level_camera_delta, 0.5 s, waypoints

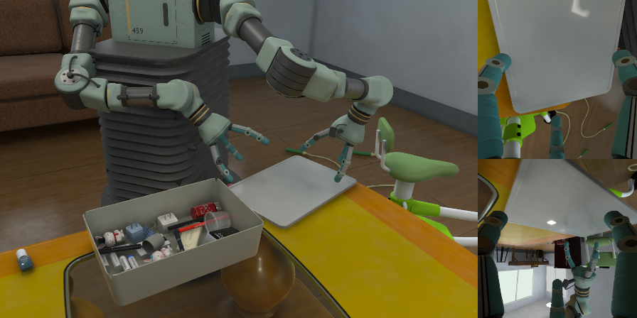R 24 504 990, 71 69 -14, 50 -36 78, 139, tips 0 -77 148, 65 36 149, -71 41 147. L 277 536 1047, -36 93 11, -89 -38 26, 136, tips 0 82 147, 63 -37 149, -62 -38 150. Camera 1062, 1 46 89, 100 -2 0

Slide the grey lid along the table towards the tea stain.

R433439508500500500503t500495498i506505497m500500500 L380501548501532503506t500500500i508496497m492497497
